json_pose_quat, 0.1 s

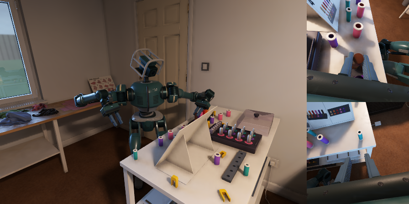R 486 -204 183, 44 45 -77, 71 -70 -1, 33. L 245 369 109, 39 -64 -67, -86 -51 -1, 23. Base. Camera 1443 -64 603, -95 8 -30, 9 100 -3
{"right": {"position": [0.486, -0.204, 0.183], "rotation": [0.132, -0.870, -0.361, -0.309], "gripper": 0.033}, "left": {"position": [0.245, 0.369, 0.109], "rotation": [0.196, 0.792, -0.455, 0.357], "gripper": 0.023}, "base": [0.000, 0.000, 0.000]}

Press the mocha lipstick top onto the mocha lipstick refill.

{"right": {"rotation": [0.131, -0.870, -0.361, -0.309]}, "left": {"position": [0.245, 0.370, 0.105], "gripper": 0.013}}
